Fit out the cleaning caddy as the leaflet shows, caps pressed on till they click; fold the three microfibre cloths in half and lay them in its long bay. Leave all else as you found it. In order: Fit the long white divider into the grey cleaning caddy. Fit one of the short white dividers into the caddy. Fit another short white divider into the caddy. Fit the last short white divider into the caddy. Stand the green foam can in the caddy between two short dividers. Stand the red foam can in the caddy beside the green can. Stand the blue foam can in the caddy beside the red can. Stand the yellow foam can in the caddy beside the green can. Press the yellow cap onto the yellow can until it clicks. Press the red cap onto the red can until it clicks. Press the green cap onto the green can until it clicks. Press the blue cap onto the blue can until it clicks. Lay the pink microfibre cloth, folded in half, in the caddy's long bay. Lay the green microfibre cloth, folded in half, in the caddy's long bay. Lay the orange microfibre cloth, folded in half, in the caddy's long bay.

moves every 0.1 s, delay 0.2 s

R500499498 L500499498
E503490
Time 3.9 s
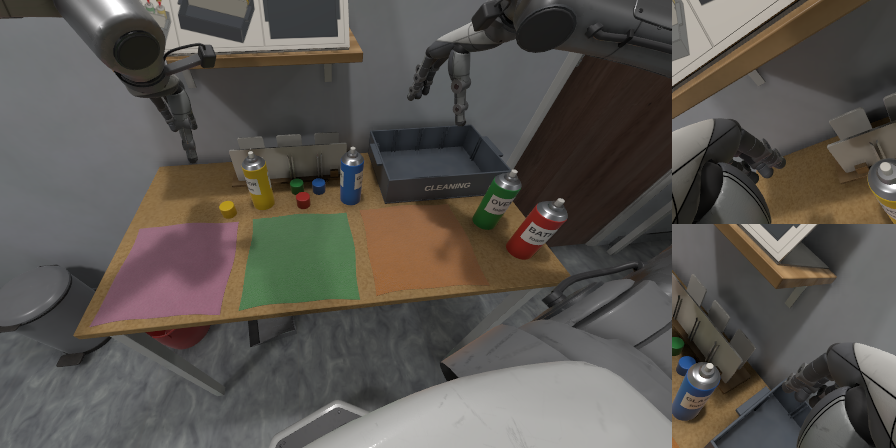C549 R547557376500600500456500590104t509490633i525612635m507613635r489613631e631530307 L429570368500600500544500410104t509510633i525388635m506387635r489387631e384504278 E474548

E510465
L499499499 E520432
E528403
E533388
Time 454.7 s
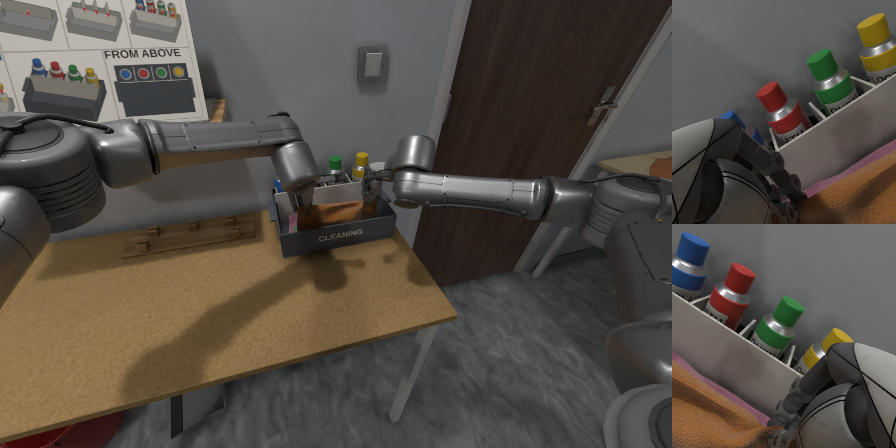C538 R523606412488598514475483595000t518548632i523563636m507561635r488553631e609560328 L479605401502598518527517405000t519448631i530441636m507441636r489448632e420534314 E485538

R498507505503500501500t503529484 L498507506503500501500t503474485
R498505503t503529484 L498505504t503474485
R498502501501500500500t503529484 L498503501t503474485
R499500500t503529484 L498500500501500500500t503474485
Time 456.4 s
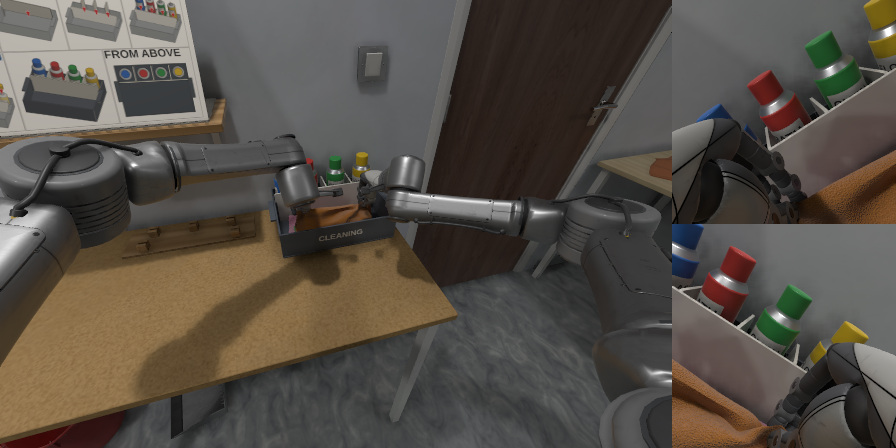C538 R521613420486596523477475594000t518548632i523563637m507561635r488553631e605568329 L477613409499596527527526407000t519448631i530441636m507441636r489448632e424540315 E485538

R497504507503500500500t503529484 L498506505503500500500t503474485
R498505507503500501500t503529484 L498506505503500501500t503474485
R497505506503500501500t503529484 L498506505503500501500t503474485
R497505506t503529484 L497505505t503474485
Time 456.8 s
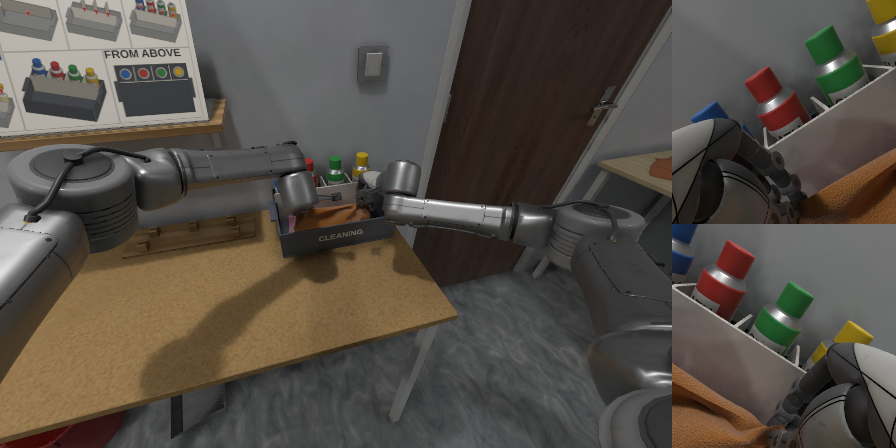C538 R520616423485595526477471593000t518548632i523563637m507561635r488553631e603571329 L476616412499595530527530408000t519448631i530441636m507441636r489448632e425542316 E485538

R497505505502500501500t503529484e493505502 L497506504502499500500t503474485
R498505504503500501500t503529484 L498507503503499500500t503474485
R499507502t503529484 L499508501t503474485
R499507500502501500500t503529484 L499507499502500501500t503474485
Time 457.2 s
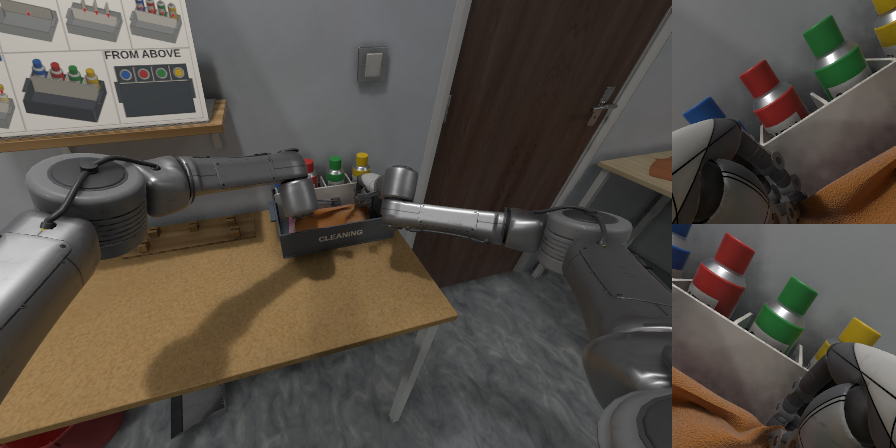C538 R519619426484594529477468592000t518548632i523563637m507561635r488553631e601575330 L476619415498594533528533410000t519448631i530441636m507441636r489448632e427546316 E485538

R499506500t503529484 L499505499t503474485
R499505499501500500500t503529484 L499504499t503474485
R500503499t503529484 L499503499t503474485
R500501499t503529484 Lt503474485
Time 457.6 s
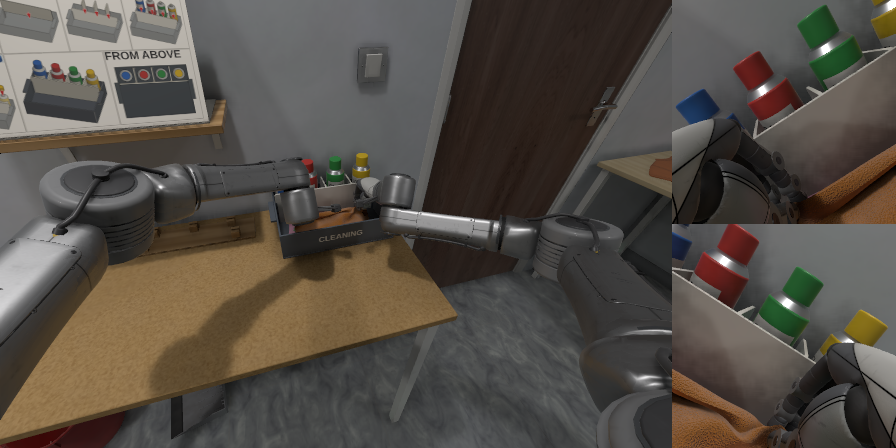C538 R519622427484594531478466591000t518548632i523563637m507561635r488553631e600578329 L475622415497594535527534410000t519448631i530441636m507441636r489448632e428548316 E485538

R499499499t503529484 Lt503474485
Rt503529484 Lt503474485
Rt503529484 Lt503474485
Rt503529484 Lt503474485
R500498498t502523489i498479491m499490496r500502500 L500499498t502480490i491518492m499510495r500498500
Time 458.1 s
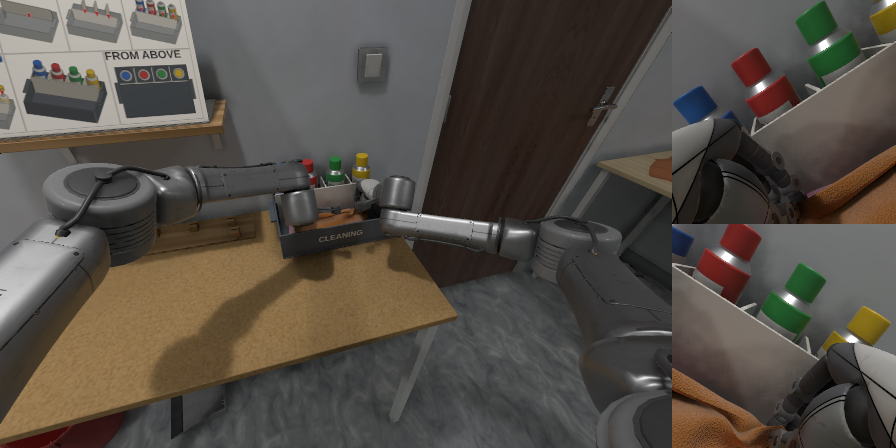C538 R519623427484594531478466591000t518548632i523563637m507561635r488553631e600578329 L475623415497594535527534410000t519448631i530441636m507441636r489448632e428548316 E485538

R500498497t500508497i500488496m499495498r500504500 L500498497t500494498i493510496m500505497r500495500
R500498497t498492502i501499499m499502500r500508500 L500498496t498510503i496500499m500498499r500492500
R500497497i501498499m500499500r500506500 L500498496t498510503m501500499
R500497496t498489502i500502499m500503500r500507500 L500497496t497515504i499500499m500497499r500493500
R500497496t499494502i500501500m500501500r500502500 L500497496i499499500m500498500r500497500
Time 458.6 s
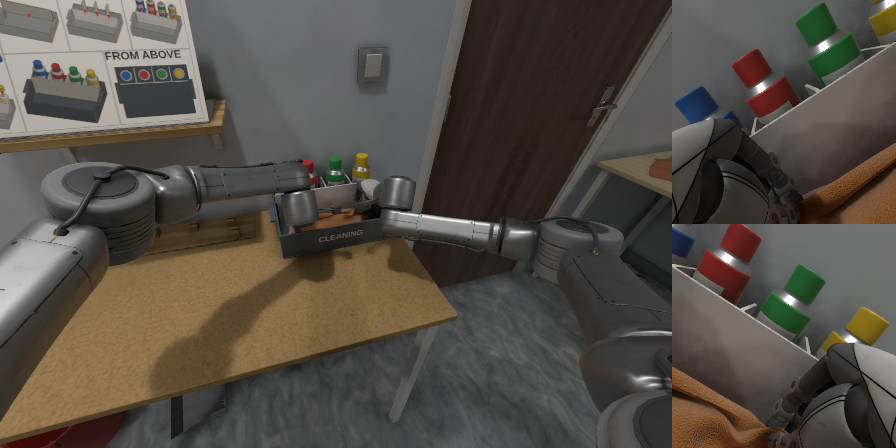C538 R519622426484594531478466591002t517543633i524561636m506561636r488560631e600578329 L476623415497594535527534410000t518455633i525440635m507440635r489441632e428548316 E485538

R500497497t499495501i500504500m500504500r500504500 Lt499506500i500496500m500495500r500495500
R500498497t500501500i500501500m500501500r500501500 L500498497t500499499i500499500m500499500r500499500
R500498497t500498499i500504500m500504500r500504500 L500497496t500501499i500496500m500497500r500496500
R501497497t499495499i500506500m500506500r500507500 L500497496t499505500i500494500m500495500r500494500
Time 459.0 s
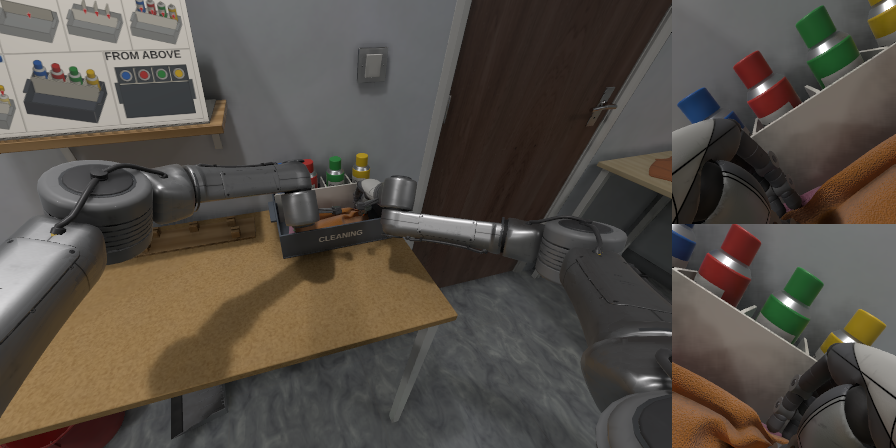C538 R519622425484594531478466591012t516536635i525564635m506564636r488564631e601578328 L476622414497594535527534410011t516463634i525437635m507436635r489436632e427547316 E485538

R500497496t499491500i500509500m500509500r500510500 L500498496t499509500i500491500m500491500r500491500
R500498496t500499500i501500500m500500499r501500500 L500498497t500501500i500499500m500499500r500499500
R500496497t500499500i500501500m500501500r501500500 L500495497t500501500i500499500m500498500r500499500
R500492498499500500500t500500499r500499500 L500492497499500499500t500501500i500499500m500499500r500499500
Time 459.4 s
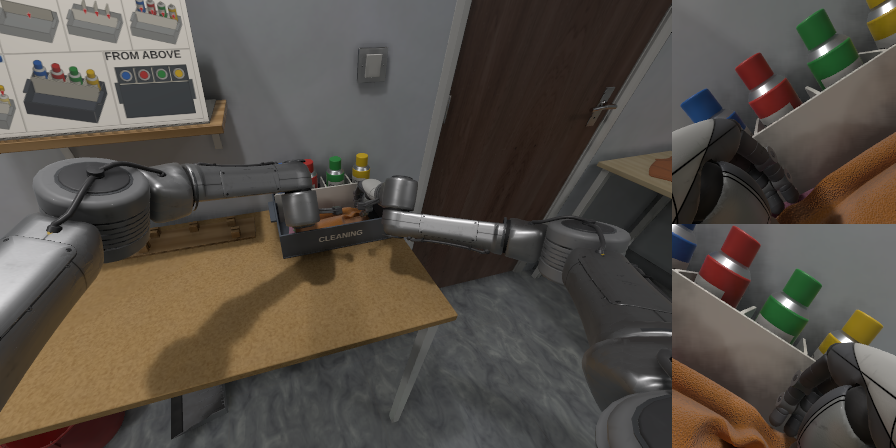C538 R520621424484594531478466591022t515531634i525570636m506570635r489571631e602578328 L476621413497594535527535410021t515468634i525431635m507431635r489430632e427546316 E485538

R500488497497500499500t499495500i500506500m500505500r500506500 L499489497497500499500t499506500i500494500m500494500r500494500
R500485497496500499500t500499500i500501500m500501500r500501500 L499486496496501499500t500501500i500499500m500499500r500499500
R501483497496499499500t499497500i500503500m500503500r500503500 L499482496496501499500t500503500i500497500m500497500r500497500
R501481496496499498500t500499500i500501500m500501500r500501500 L499480496496500499500t500501500i500499500m500499500r500499500
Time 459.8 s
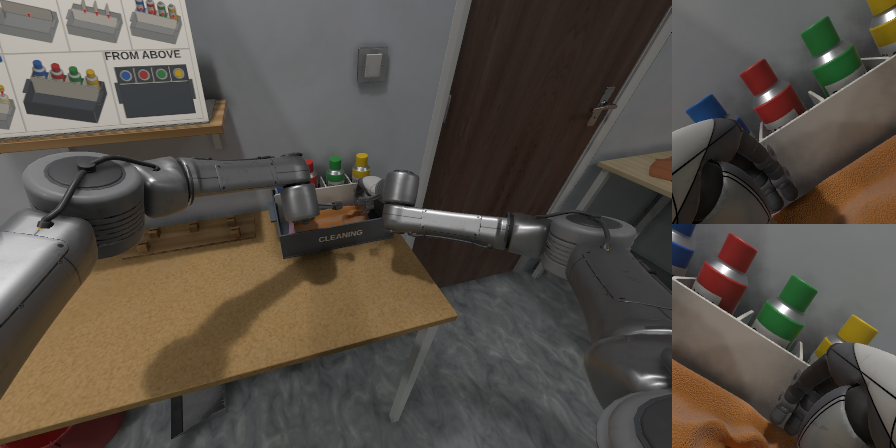C538 R520617424485595528478469593028t515529634i525573636m506572635r489574631e603573329 L476618412498595532527531409028t515471634i525427635m507427635r489427632e425543316 E485538

R501481495494500498500t499495500i500505500m500505500r500505500 L500480495495500498500t499505500i500495500m500495500r500495500
R500480494493500498500t500499500i500501500m500501500r500501500e497476506 L499481493494501498500t500501500i500499500m500499500r500499500
R500480493493499498500t499496500i500503500m500504500r500503500 L498481492493501498500t499503500i500497500m500497500r500497500
R500481493493499498500t500499500i500501500m500501500r500501500 L498481492492501498500t500501500i500499500m500499500r500499500
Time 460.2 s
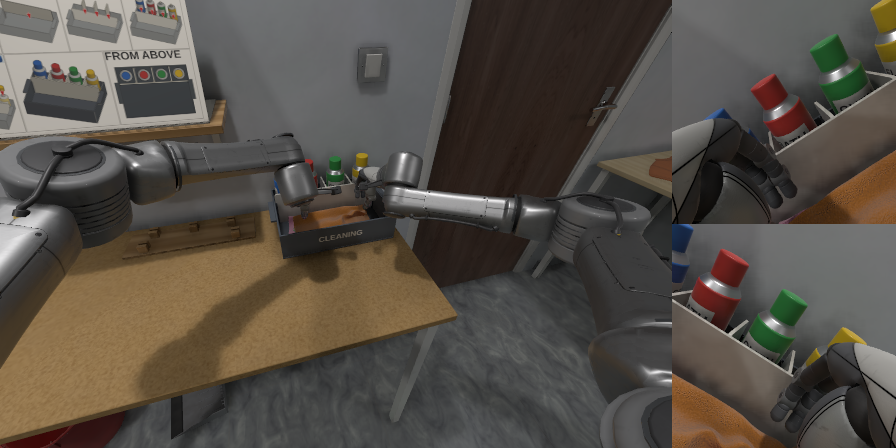C538 R521609421487597518476479595033t515526634i525575635m506575635r489576631e603565331 L476609409501597523527522406033t515474634i525425635m507424635r489424632e423539315 E485538

R501482492493500498500t499496500i500504500m500504500r500504500 L499481492492501498500t499504500i500495500m500496500r500496500
R501481492493500498500t500499500i500501500m500501500r500501500 L498481492493500498500t500501500i500499500m500499500r500499500
R500483493493499498500t499496500i500504500m500504500r500504500 L498484493494500498500t499504500i500497500m500497500r500497500
R500485495494499498500t500499500i500501500m500501500r500501500 L498486493494500498500t500501500i500499500m500499500r500499500
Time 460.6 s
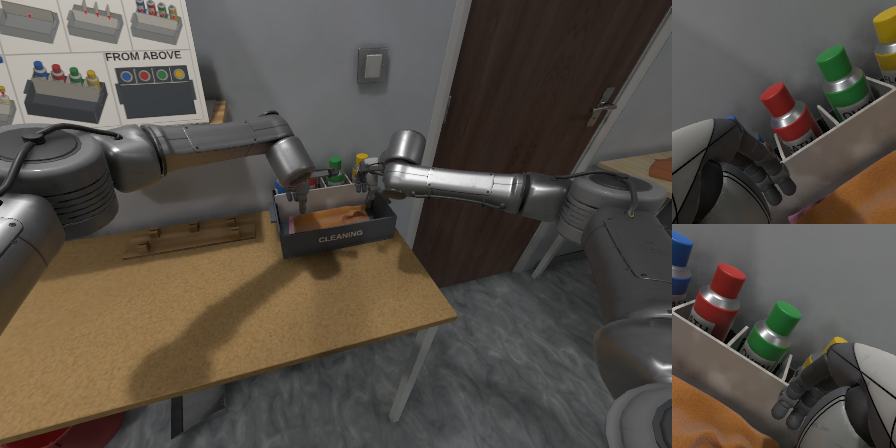C538 R522603418489599509475488596039t514523634i525578636m506578635r489579631e603556332 L476602406503599513527512404039t514476634i525421635m507422635r489421632e420534314 E485538

R500488496496500498500t499496500i500504500m500504500r500504500 L499488494495500498500t499504500i500496500m500496500r500496500
R500491496497500499500t499496500i500504500m500504500r500504500 L499491496497501499500t499504500i500496500m500496500r500495500
R500494497 L499495497
Li500498500
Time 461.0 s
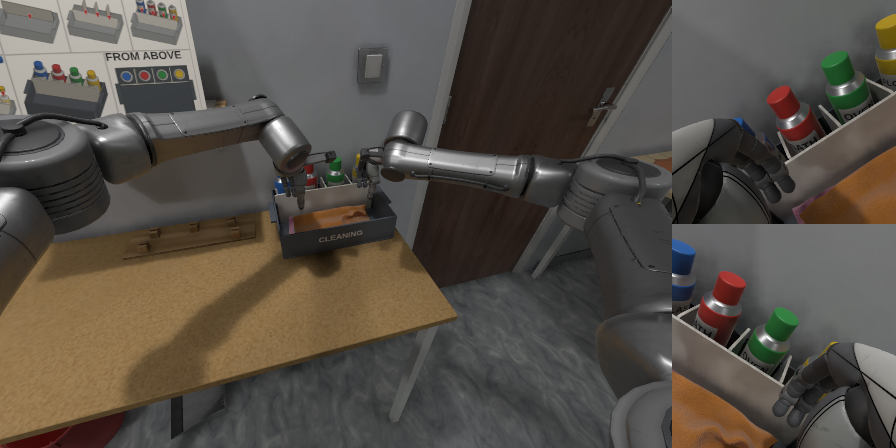C538 R522598416491600502474496597047t513519634i525583636m506583635r489583631e602552333 L476597404505600506526505404047t513481634i525418635m507418635r489417632e419533314 E485538

hold
hold
R500498496 L498497494
R501497493t500499500i500501500m500501500r500501500 L497494488t500501500i500499500m500499500
R503494490t499497500i500503500m500503500r500503500 L497491481t499505500i500496500m500495500r500496500
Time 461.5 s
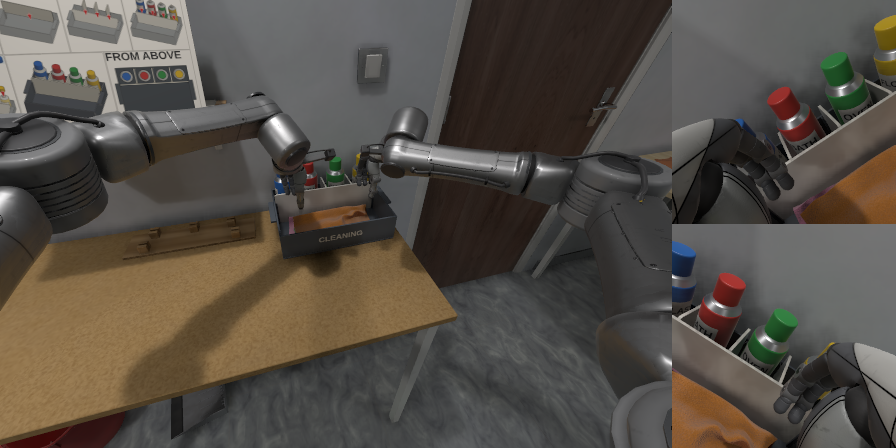C538 R522598416491600502474496597049t513518634i525584636m506584635r489584631e602551332 L475597403505600506526504404049t513482634i525416635m507417635r489415632e418532313 E485538

R504493487t500499500i500501500m500501500r500501500 L496490476t500501500i500499500m500499500r500499500
R504492484t499496500i500503500m500503500r500504500 L495489473t499504500i500497500m500497500r500497500
R505492484t500499500i500501500m500501500r500501500 L495487471t500501500i500499500m500499500
R505492484t499496500i500504500m500504500r500504500e508492495 L494486470t499505500i500495500m500495500r500495500e492494497
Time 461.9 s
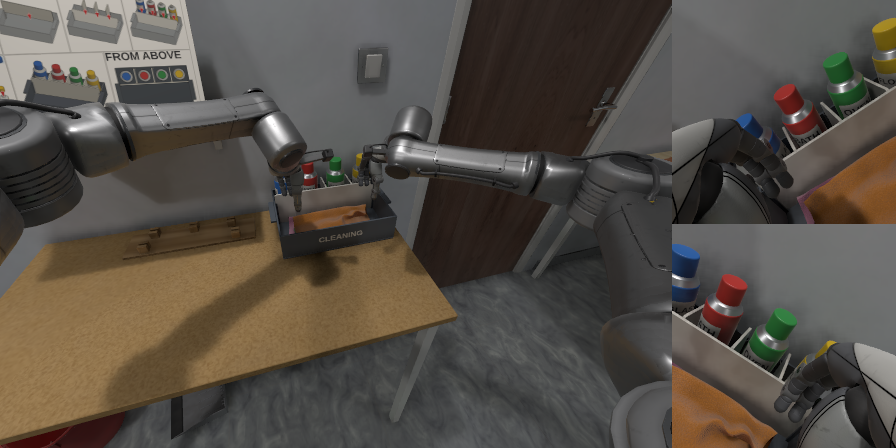C538 R524596412491600502474496597053t513516634i525586636m507586635r489586631e606550330 L474594396506600507526505404054t513484634i525414635m507414635r489413632e411527310 E485538

R505492483t500499500i500501500m500501500r500501500 L493487470t500501500i500499500m500499500r500499500e484490491
R505491483t499496500i500504500m500504500r500504500 L489489471499500499500t499504500i500496500m500496500r500497500
R505491483t500499500i500501500m500501500r500501500 L485491472t500501500i500499500m500499500r500499500
R505493483t499496500i500504500m500504500r500504500 L482495474t499504500i500495500m500495500r500495500
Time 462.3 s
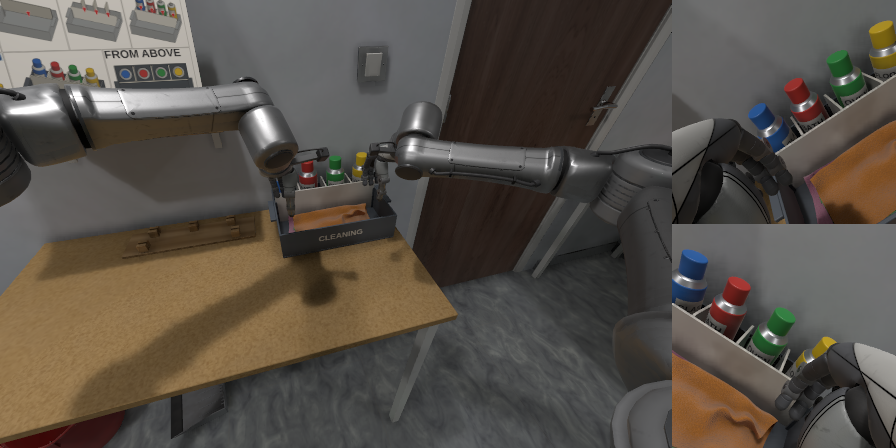C538 R526592404491600502474495597059t512513634i525589636m507589635r489590631e611546326 L471588382506600507527505404061t512488634i525411635m507411635r489410632e403521305 E485538

R505493484t500499500i500501500m500501500r500501500 L479495475t500501500i500499500m500499500r500498500
R506493484t499495500i500504500m500504500r500504500 L478495475t499504500i500496500m500496500r500496500
R506493483t500498500i500502500m500501500r500501500 L478495475t500502500i500498500m500498500r500499500
R507493483t499495500i500505500m500505500r500505500 L478495475t499505500i500495500m500495500r500495500
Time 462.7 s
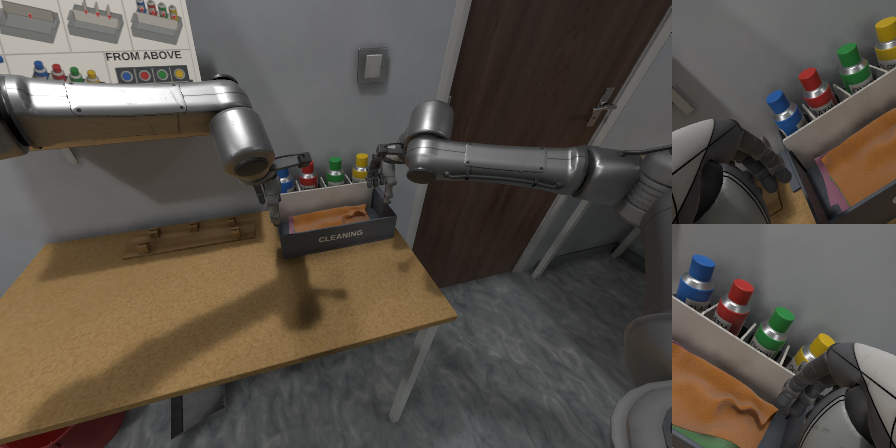C538 R529590398491600502474496597065t512511634i525591636m507592635r489592631e616544323 L463586372506600507527505404066t512490634i525408635m507408635r489407632e392517299 E485538

R507494483t500498500i500502500m500502500r500502500 L478495475t500502500i500498500m500498500r500498500
R507495484t499495500i500505500m500505500r500505500 L478495475t499505499i500495500m500495500r500495500
R507495484t500498500i500502500m500502500r500502500 L478496476t500503499i500498500m500498500r500498500
R508494484t499495500i500505500m500505500r500505500 L478496476t499506500i500495500m500495500r500495500
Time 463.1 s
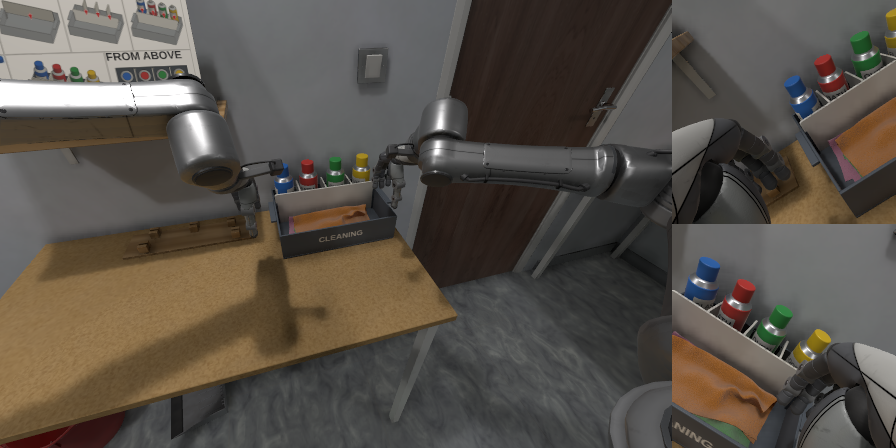C538 R532587391491600502474496597074t511506634i525596636m507596635r489597632e620542318 L453584361506600507526505404075t511495634i525403635m507403635r489403632e382515290 E485538

R508494484t500497500i500502500m500503500r500503500 L478496476t500501500i500499500m500499500r500499500
R506495485t499495500i500505500m500506500r500505500 L481496478t499504500i500496500m500496500r500496500
R505496488t500498500i500503500m500503500r500503500 L484496482t500501500i500498500
R504497491t499495500i500506500m500505500r500505500 L488497486t499505500i500495500m500494500r500494499
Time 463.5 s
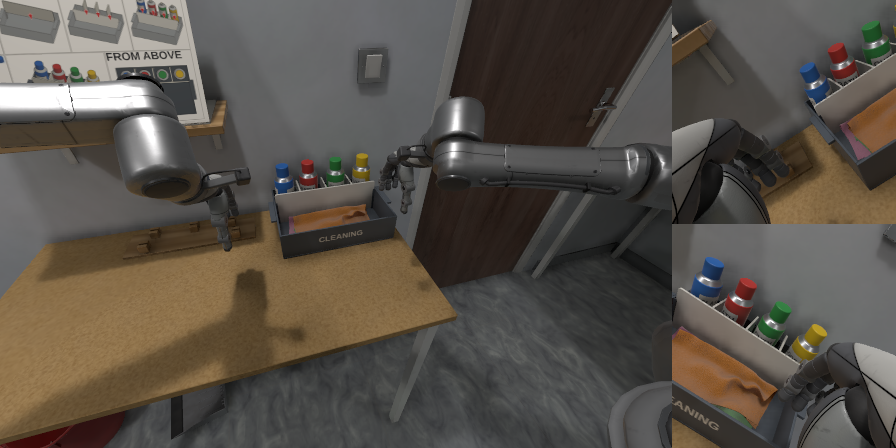C538 R535585385491600502474496597082t511502634i525600636m507600635r489601632e625539313 L445582352506600507527505404083t511499634i525400636m507400635r489399632e373514281 E485538

R503497493t499493500i500507500m500507500r500507500 L491498490t499507500i500493500m499493500r500493499
R501498495t499491499i499505500m500509500r500509500 L495499494t499509499m499491500r500491500
Ri500506499 Li500495500
Li500496500m500496500
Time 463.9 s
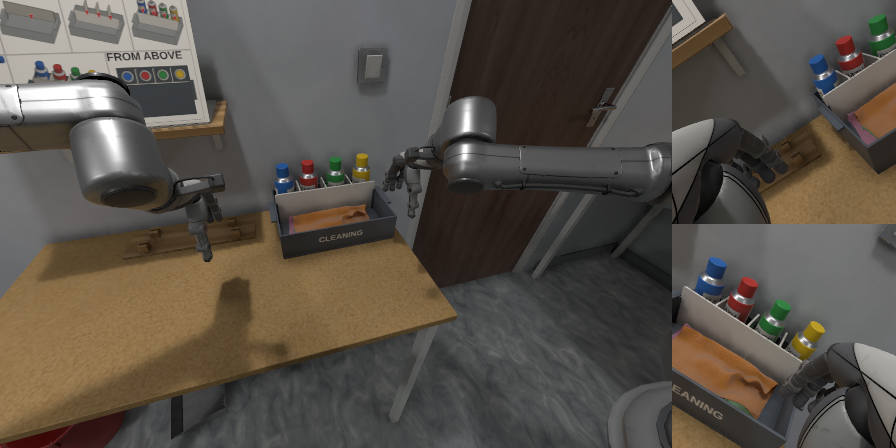C538 R537584382491600502474496597097t509494634i525608636m507608636r489608632e626538311 L440582347506600506527504404097t509506634i525392636m506392635r488392631e369513277 E485538

hold
hold
hold
hold
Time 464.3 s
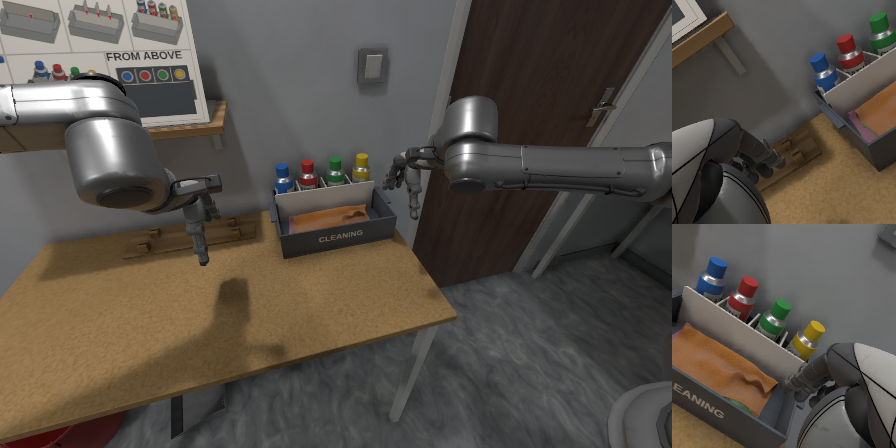C538 R537584381491600502474496597104t509490633i525613635m507612636r489613632e626538311 L440582347506600506527504404104t509510633i525389635m506387636r488387632e369513277 E485538

hold
hold
hold
hold
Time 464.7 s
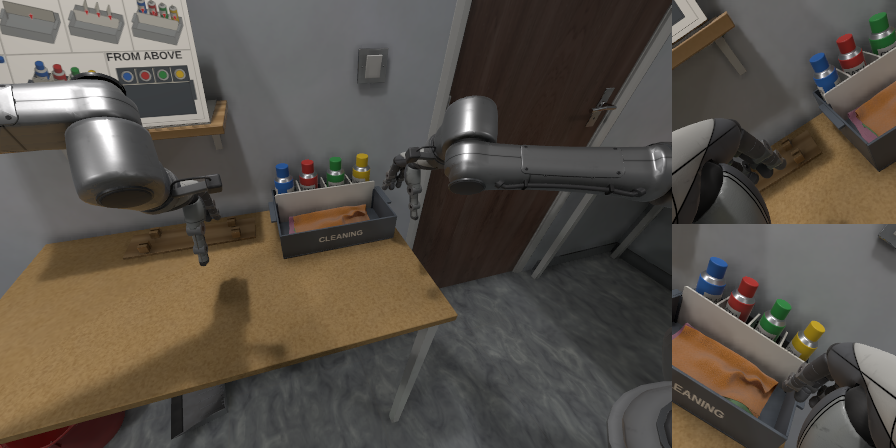C538 R537584381491600502474496597104t509490633i525613635m507612636r489613632e626538311 L440582347506600506527504404104t509510633i525389635m506387636r488387632e369513277 E485538

hold
hold
hold
hold
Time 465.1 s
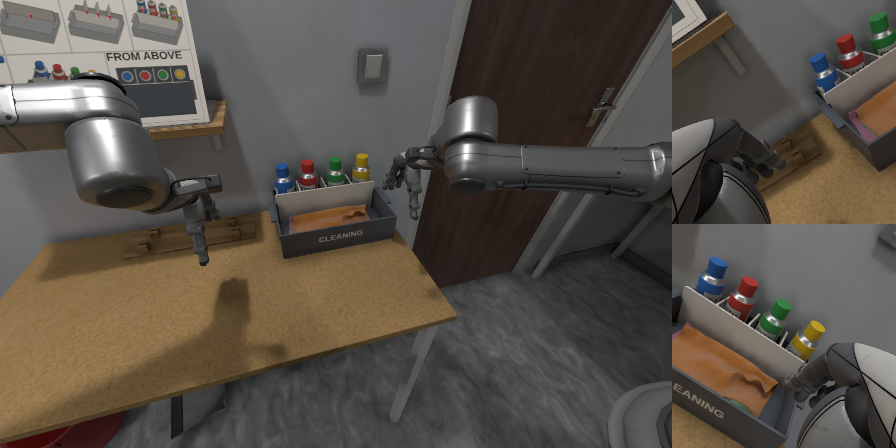C538 R537584381491600502474496597104t509490633i525613635m507612636r489613632e626538311 L440582347506600506527504404104t509510633i525389635m506387636r488387632e369513277 E485538

done
